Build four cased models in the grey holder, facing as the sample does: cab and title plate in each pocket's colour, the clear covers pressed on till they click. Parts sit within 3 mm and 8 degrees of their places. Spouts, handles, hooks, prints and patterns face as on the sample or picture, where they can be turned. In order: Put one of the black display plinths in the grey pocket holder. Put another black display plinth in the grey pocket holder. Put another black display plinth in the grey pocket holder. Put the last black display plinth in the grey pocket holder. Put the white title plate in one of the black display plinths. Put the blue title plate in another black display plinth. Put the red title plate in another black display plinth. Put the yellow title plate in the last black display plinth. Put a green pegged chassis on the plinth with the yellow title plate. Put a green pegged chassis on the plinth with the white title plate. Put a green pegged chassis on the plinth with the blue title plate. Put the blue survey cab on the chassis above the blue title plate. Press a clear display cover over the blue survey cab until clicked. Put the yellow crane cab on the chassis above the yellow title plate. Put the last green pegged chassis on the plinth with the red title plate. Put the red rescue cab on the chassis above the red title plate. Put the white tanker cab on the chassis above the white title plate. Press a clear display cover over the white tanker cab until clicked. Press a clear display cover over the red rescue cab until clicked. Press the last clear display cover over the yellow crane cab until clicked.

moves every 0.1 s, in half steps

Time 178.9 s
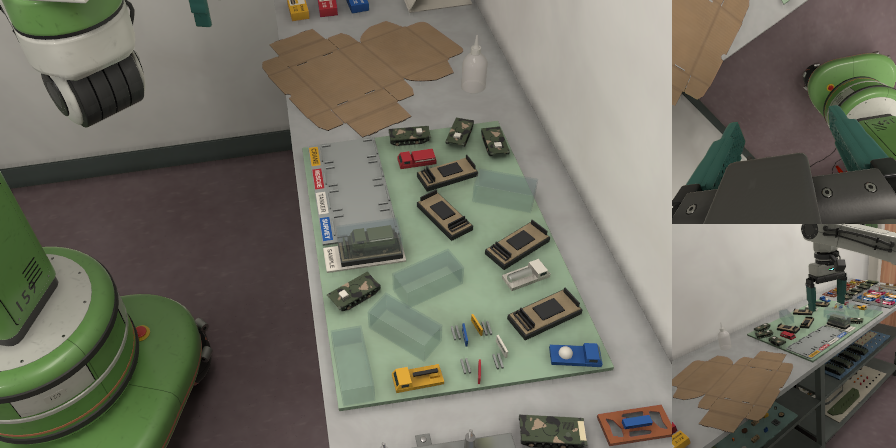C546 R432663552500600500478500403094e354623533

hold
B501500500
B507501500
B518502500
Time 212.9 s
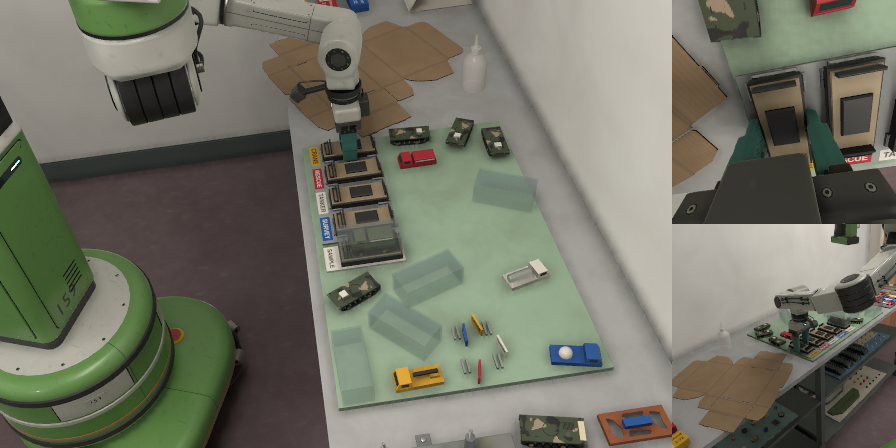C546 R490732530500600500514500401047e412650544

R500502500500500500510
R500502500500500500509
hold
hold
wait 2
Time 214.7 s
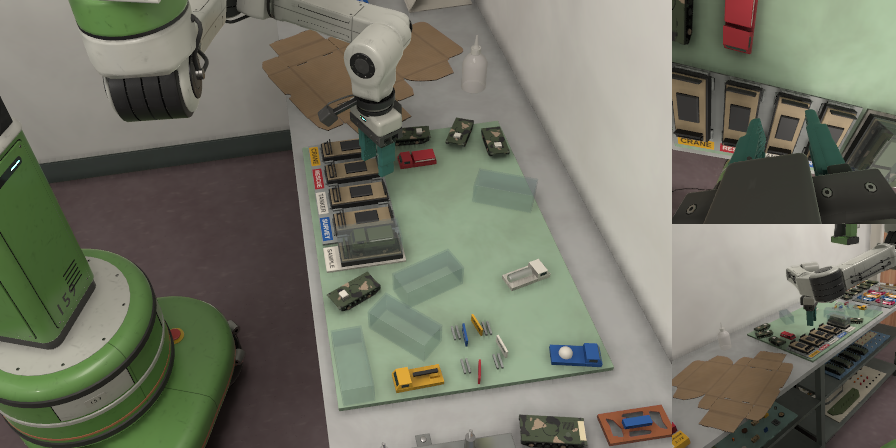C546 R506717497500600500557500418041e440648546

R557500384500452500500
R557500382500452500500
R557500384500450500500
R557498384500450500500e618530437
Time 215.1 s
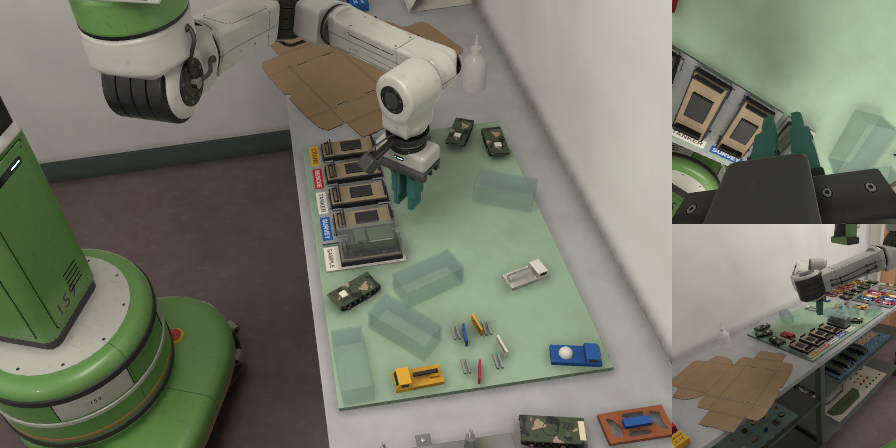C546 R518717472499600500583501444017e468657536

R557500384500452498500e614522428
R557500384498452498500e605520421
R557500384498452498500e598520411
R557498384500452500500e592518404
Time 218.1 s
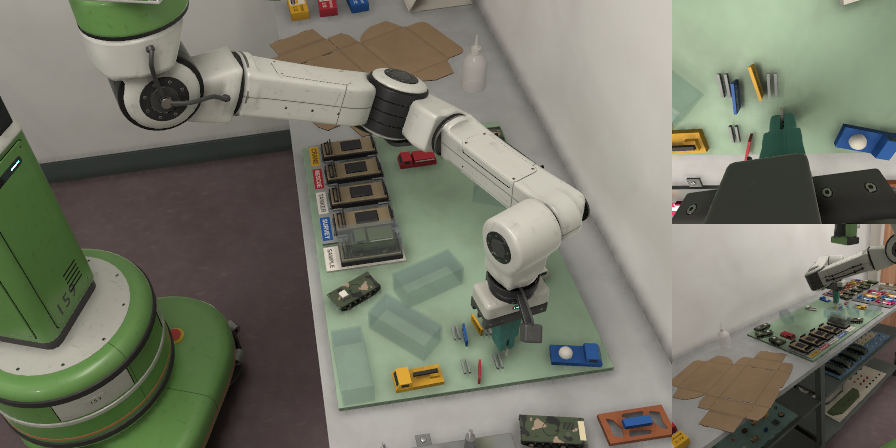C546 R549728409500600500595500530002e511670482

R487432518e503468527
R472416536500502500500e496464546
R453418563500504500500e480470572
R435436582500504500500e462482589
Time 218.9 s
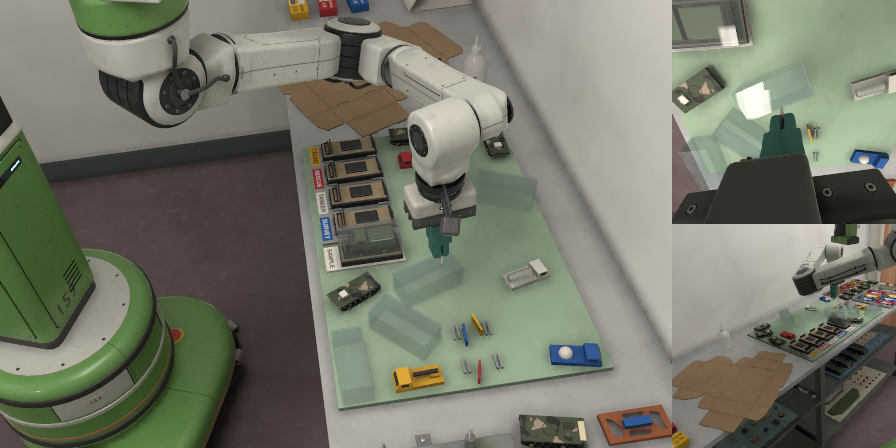C546 R524709441501600500597499524002e496663514

R419500604500506502500e395506592
R419502604500506502500e386500584
R419502604500506502500e375496578
R419500604500506502500e362492572
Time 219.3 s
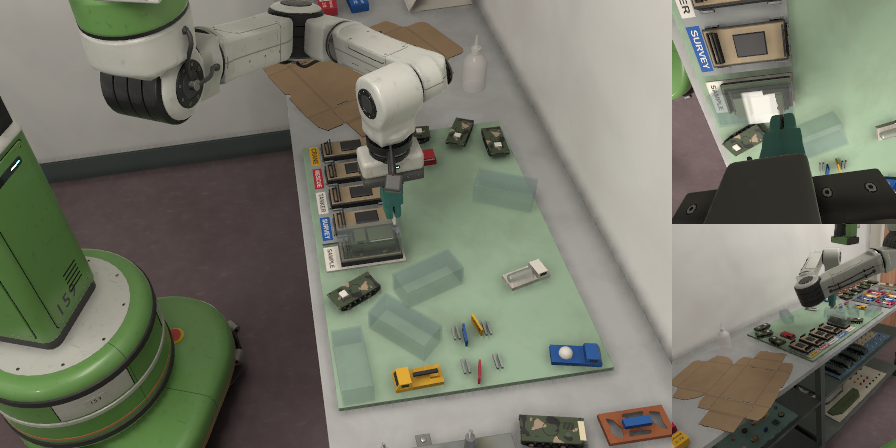C546 R508709463501600499598499520002e471664533

R419500606502506500500e349486561
R419502604502506500500e342482548
R422504598500506502500e338480533
R429512591500506502500e347482516
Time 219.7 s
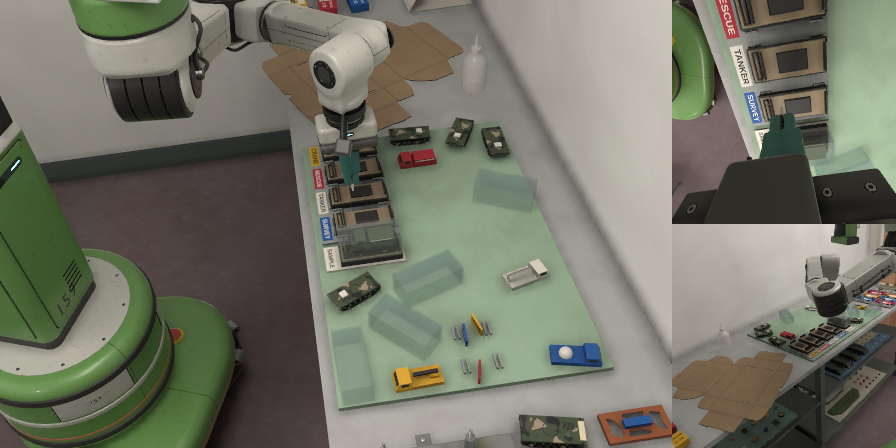C546 R491710485501600500599499516002e437660543

R445538572e374498499
R463562548e411516487
R481562525500502500500e449522487
R492548509
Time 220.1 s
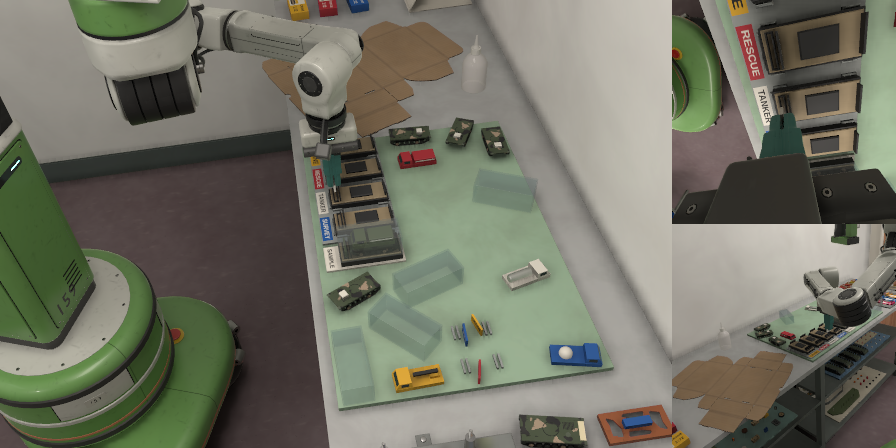C546 R484721494501600499599500514002e416662542

R500526502
hold
hold
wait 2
R500504500
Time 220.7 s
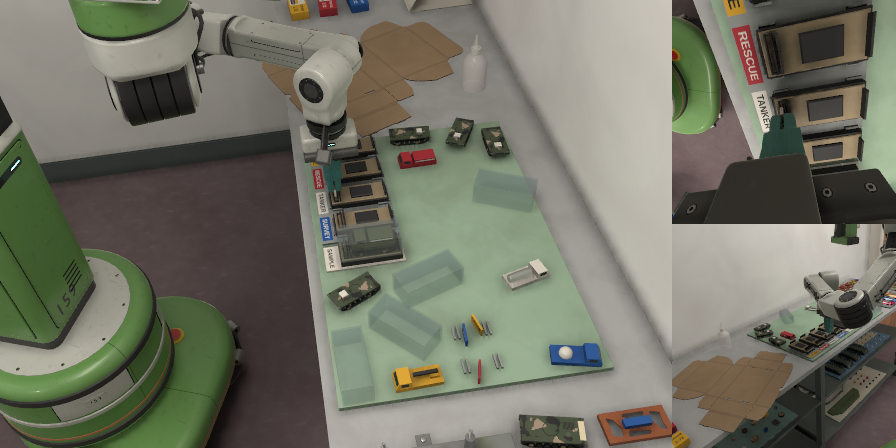C546 R484724494501600500599499514002e416664541

R500508500502500502500
R500510500
R500508500
R500508500
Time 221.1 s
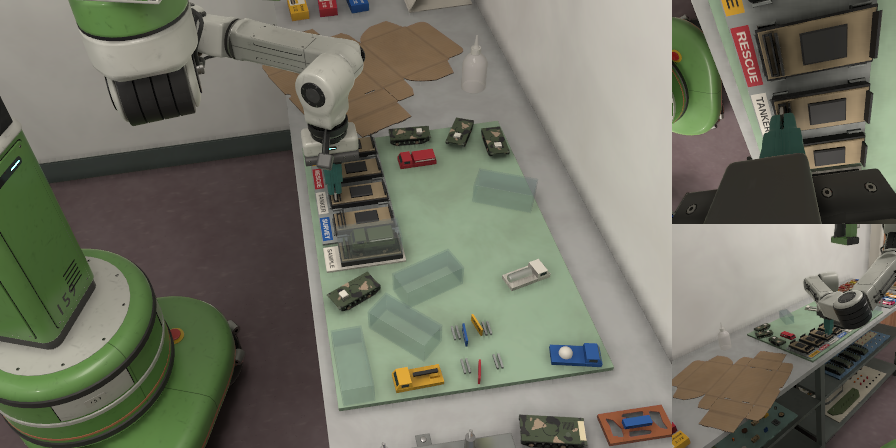C546 R484726494500600500599500514002e416665541

R500506500
R500504500
R500502500
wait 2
R500500500500500500512
hold
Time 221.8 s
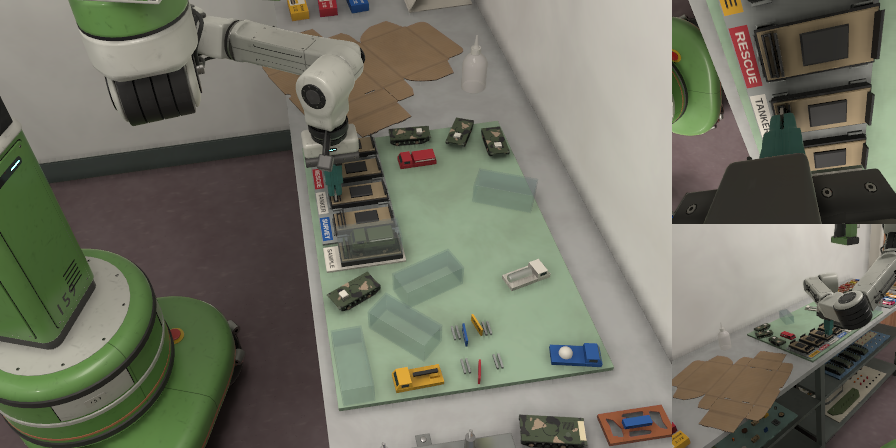C546 R484726494500600500599500514002e416665541

hold
hold
hold
hold
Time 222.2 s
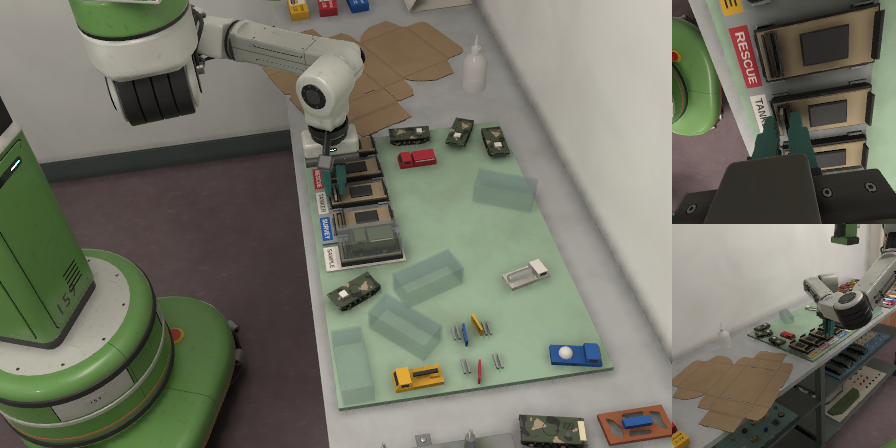C546 R484726494500600500599500514014e416665541

R500490500
R500474500
R506462491
R514456476500502500500
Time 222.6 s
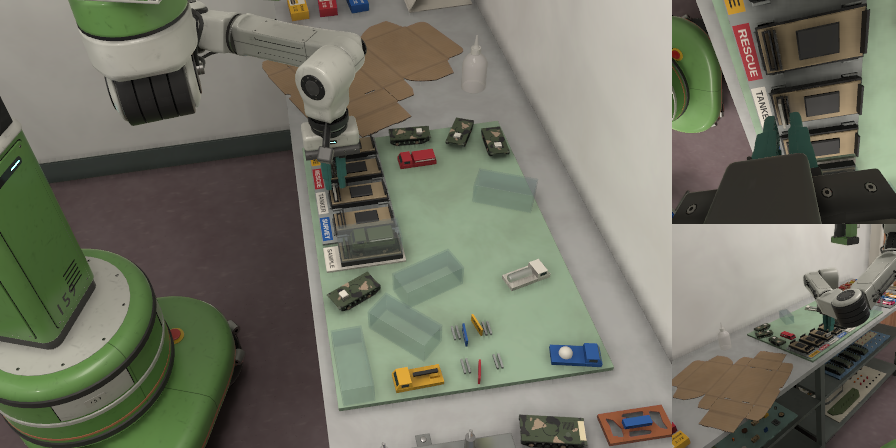C546 R485720493500600500599500514014e418663542

R528466456
R544484432500502500500e604514500
R557496414e630522490
R561500405500502500500
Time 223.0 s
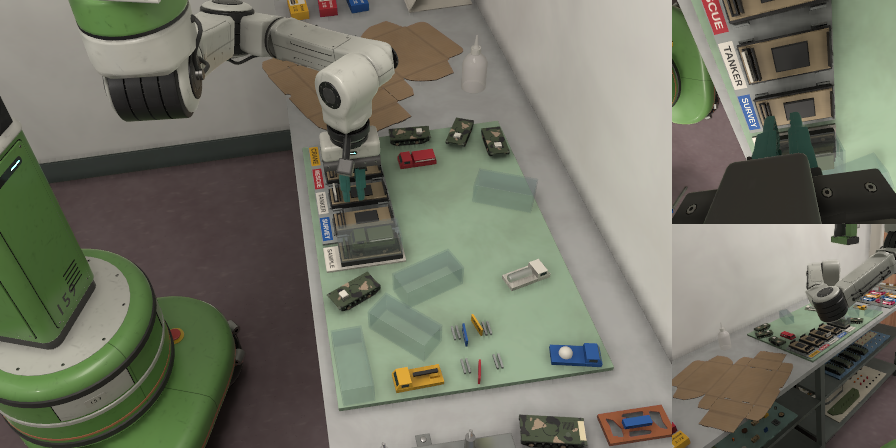C546 R495717478500600500599500512014e439665541

R564500397500504498500
R567500396
R566500398500502500500e635516436
R566500398500504500500e626508430
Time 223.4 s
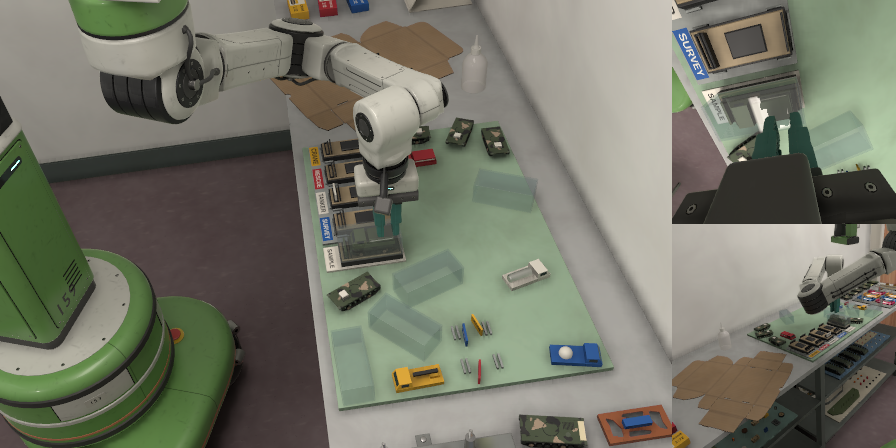C546 R509717455499600501599501510014e470671530

R566500398e615506422
R566498398498502498500e603504418
R566498398498504498500e594498415
R568500398e585494409
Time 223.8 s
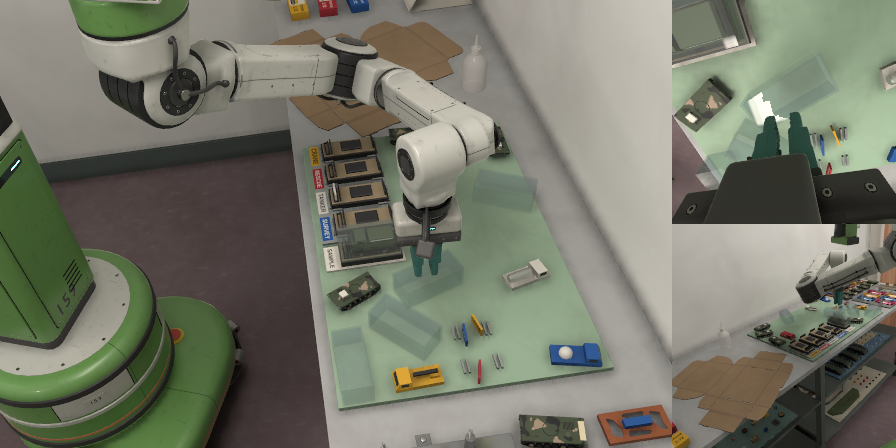C546 R523717433499600500600501508014e493671512

R565514404e570498411
R557534414498502498500e550506419
R544546434498504498500
R529544458
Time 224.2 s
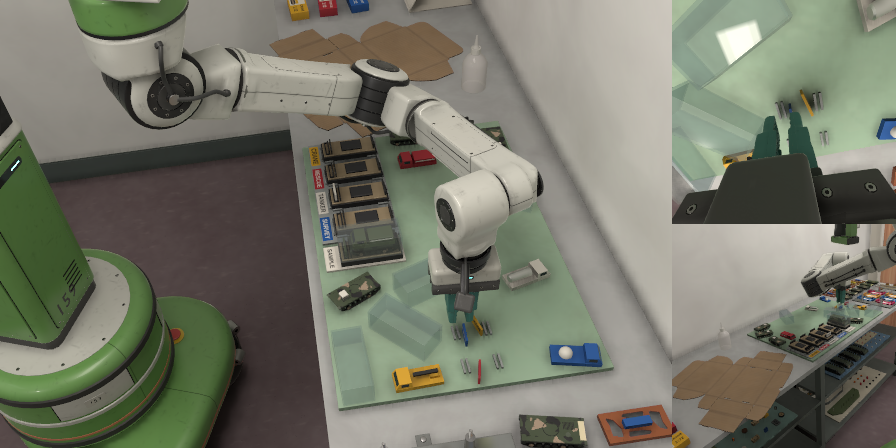C546 R534724416500600500600500506014e505672494

R518532479
R509514493
hold
hold
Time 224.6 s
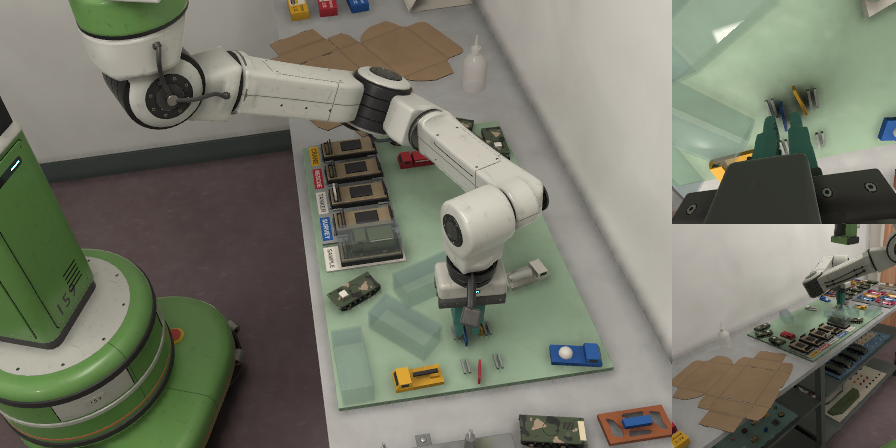C546 R535727414500600500600500506014e505674491

R498506502
R498512500
R500514500
R500514500500500500486
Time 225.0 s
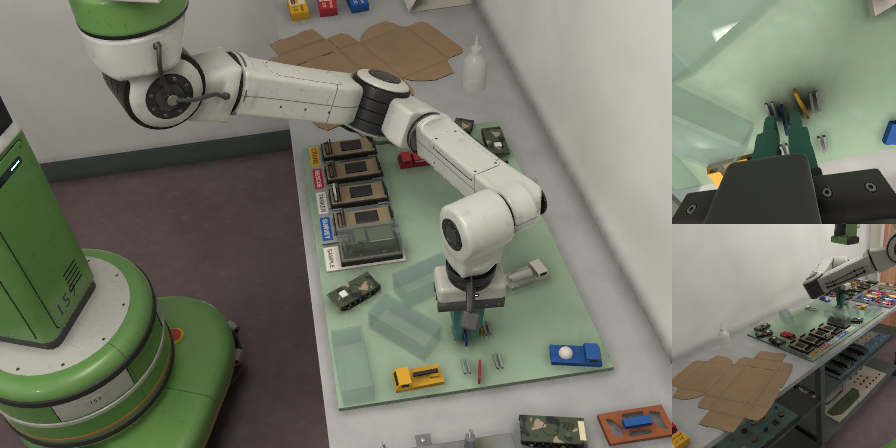C546 R535730414500600500600500506014e505675491

R500510502
R500504500
R500500500
hold
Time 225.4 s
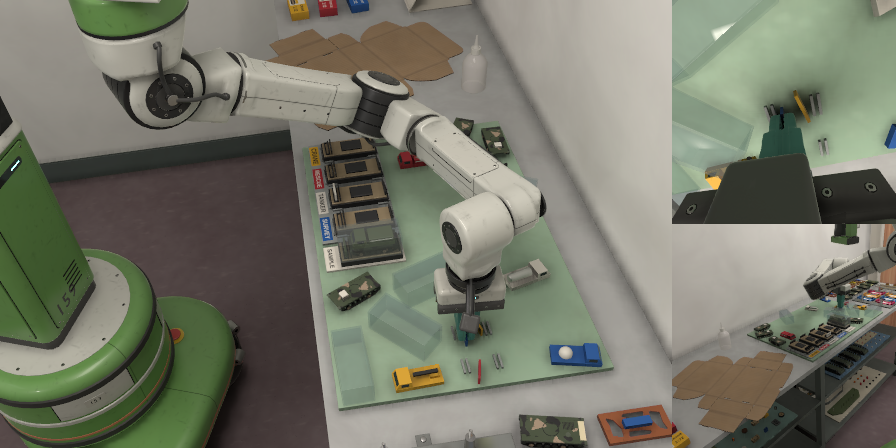C546 R535731414500600500600500506002e504676491

hold
R498480500
R495458503e509478508
R484432520e506468521
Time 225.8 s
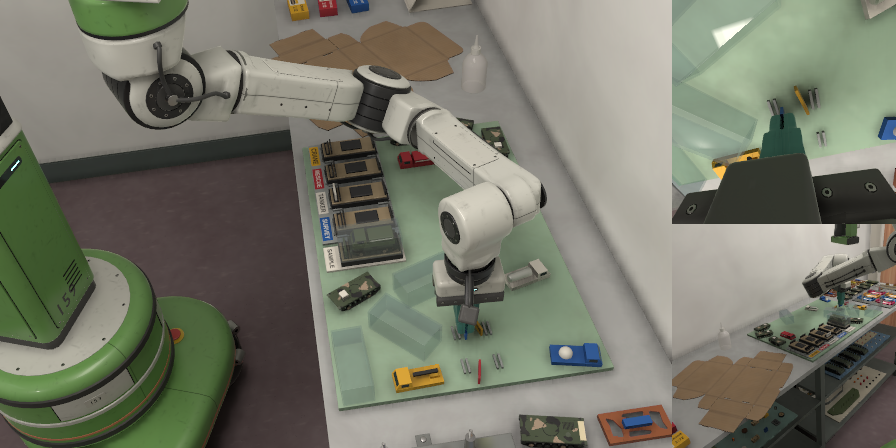C546 R534725415501600500600499506002e505674492

R471418538500498500500e497466538
R453426563e475478561
R435448582502496502500e454490577
R425472597e437488593
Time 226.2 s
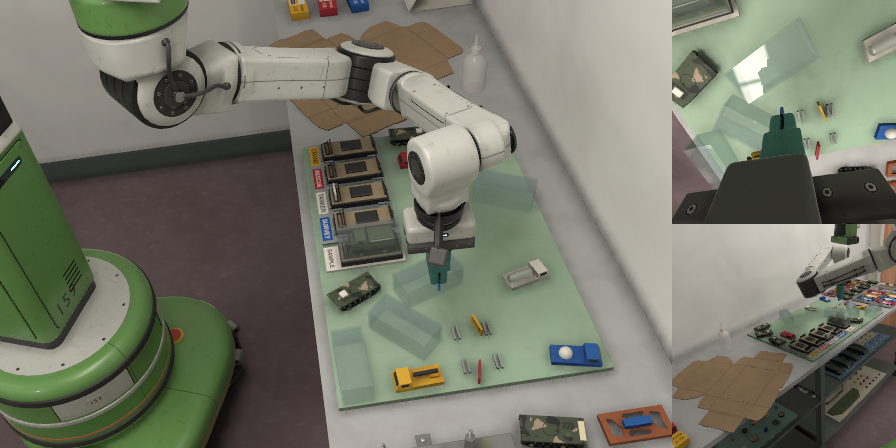C546 R523711430501600500600499508002e500669504

R420492602502496502500e426474601
R417502603e407480602
R415502603500496502500e388492594
R417500603500496502500e373496588
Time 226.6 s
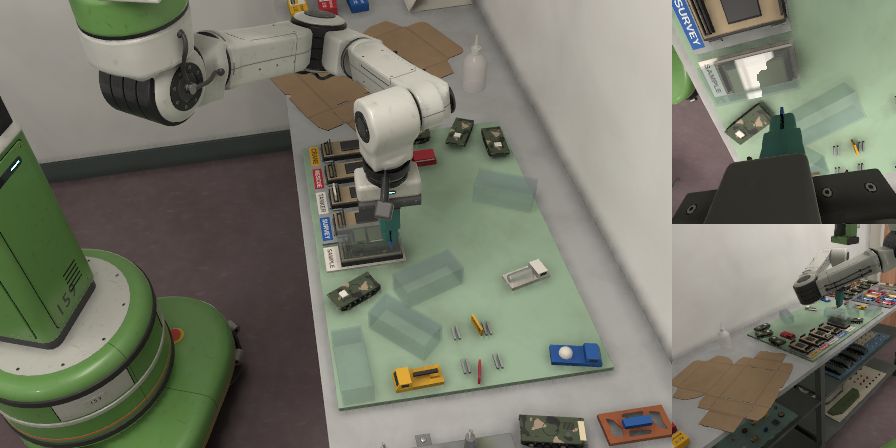C546 R506711452501600500599499511002e480666526

R417500603502496502500e363492578
R420502598502496502500e354486568
R428508591500496502500e351486551
R443530571e369496530
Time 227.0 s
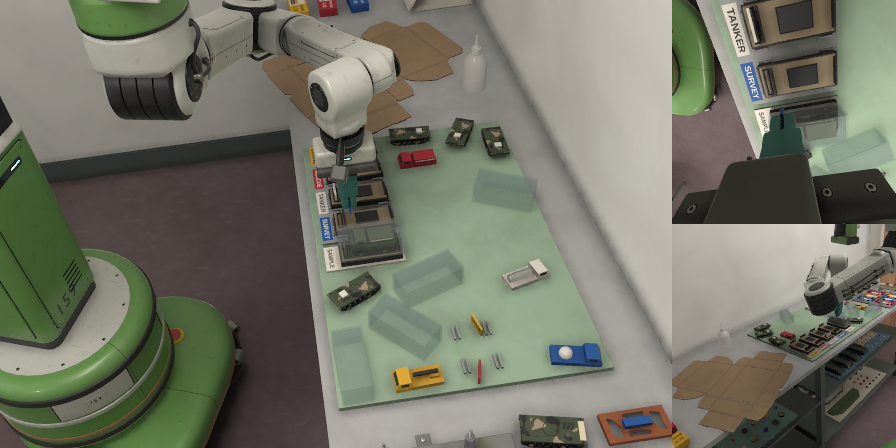C546 R490712472500600500599500513002e449663541

R461552548500498500500e399510511
R479556525
R492544511
R500524502
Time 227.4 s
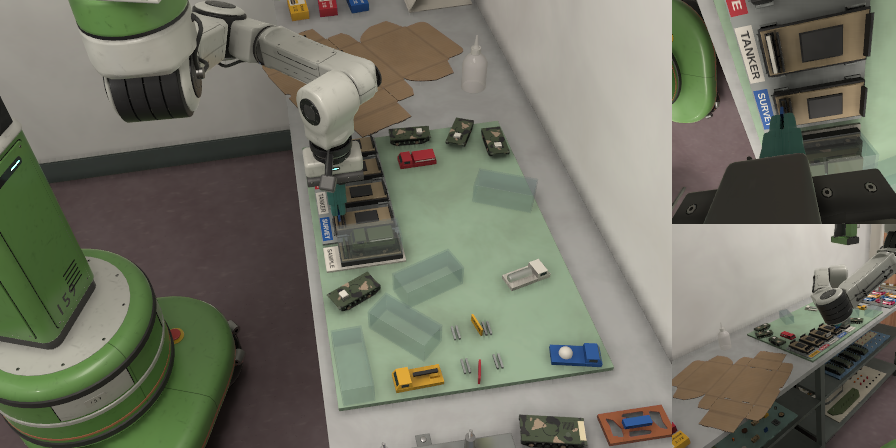C546 R486723477500600500599500514002e434666541

R500508500
hold
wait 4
R500500498
hold
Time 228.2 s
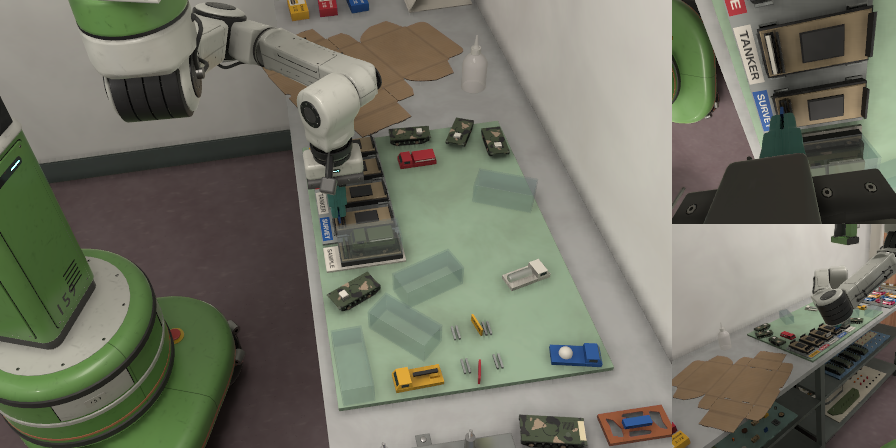C546 R486723477500600500599500514002e434667541

hold
hold
R502504502
R502508502
R502510502
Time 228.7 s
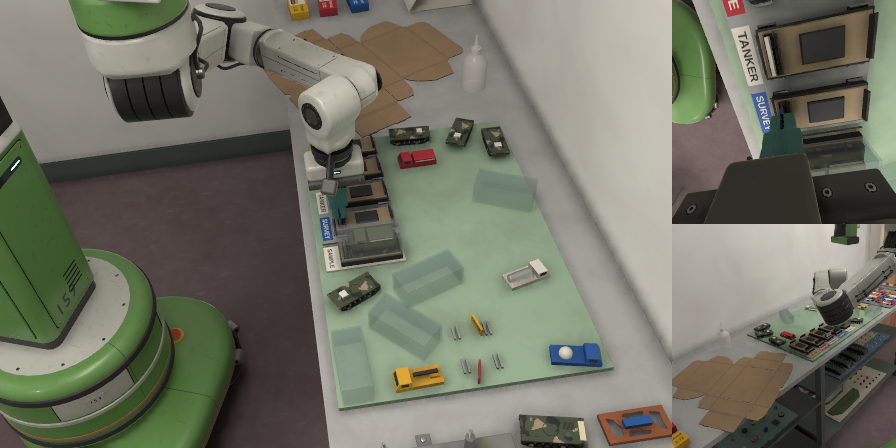C546 R486724477500600500599500514002e434667541

R500510500
R500508500
R500506500
R500504500
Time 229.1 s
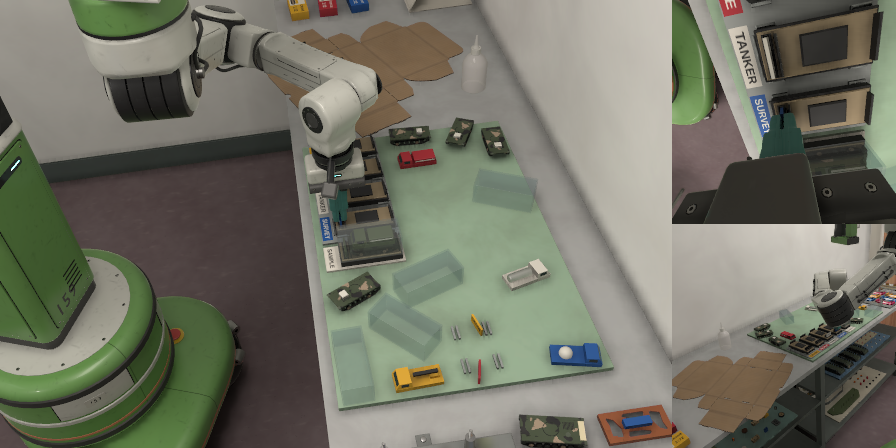C546 R486726477500600500599500514002e433668541

hold
hold
R500500500
hold
hold
hold
R500500500500500500512
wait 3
